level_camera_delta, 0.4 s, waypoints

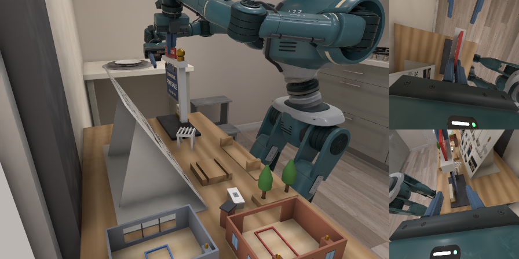R -132 176 1077, 32 48 -82, -93 1 -36, 55. L -87 108 960, -10 96 27, 94 0 35, 4. Base. Camera 394, 0 40 92, 100 1 0

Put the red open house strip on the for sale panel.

R500500500501499500500 L500505499500500500496 B500500500
